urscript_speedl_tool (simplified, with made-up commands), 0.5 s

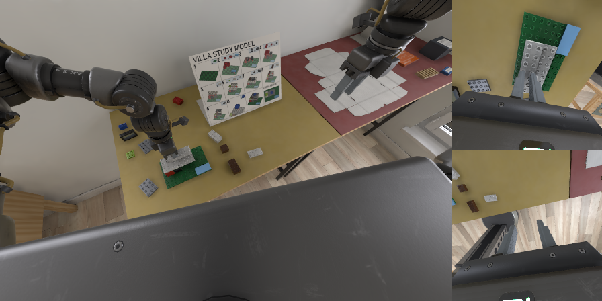R 328 311 347, -1 100 0, 90 1 44, 42. L -203 540 272, 0 100 1, 44 1 -90, 11. Camera 626, 0 89 46, 100 0 0

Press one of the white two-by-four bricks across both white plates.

right: speedl(in_tool([0.000, 0.000, 0.000, 0.00, 0.00, 0.00]), a=5)
right: rq_move(158)
left: speedl(in_tool([0.000, -0.001, -0.043, 0.00, 0.00, 0.00]), a=5)
left: rq_move(228)
